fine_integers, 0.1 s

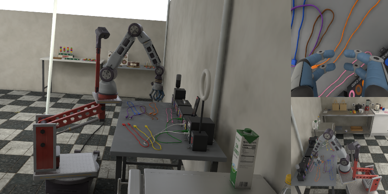R 667 -179 883, -4 5 -100, 93 37 -1, 20, tips 19 -18 131, 18 18 131, -18 18 130, -18 -18 130. Base. Camera -95 -2401 1420, 28 94 -21, 96 -27 7
66673,-17887,88254,-17300,-25512,-354,2006,1867,-1800,13068,1842,1806,13071,-1842,1788,13039,-1842,-1792,13045,0,0,0

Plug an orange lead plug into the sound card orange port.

64975,-20909,87207,-21204,-22627,-311,2033,1868,-1805,13070,1842,1791,13064,-1842,1799,13032,-1842,-1803,13038,-6,-13,-1
